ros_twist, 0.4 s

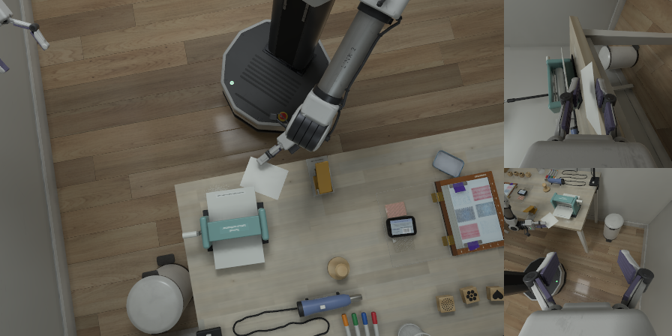R 640 -342 449, 32 72 -62, 88 -46 -7, 96. L 473 213 16, 90 -30 -30, -29 9 -95, 28. Camera 628 264 1246, -9 -5 -99, -56 83 1

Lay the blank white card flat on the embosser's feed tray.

right_twist: {linear: {x: 0.000, y: 0.000, z: 0.000}, angular: {x: 0.00, y: 0.00, z: 0.00}}
right_gripper: {position: 0.096}
left_twist: {linear: {x: 0.001, y: 0.000, z: 0.001}, angular: {x: 0.02, y: -0.02, z: -0.01}}
left_gripper: {position: 0.001}
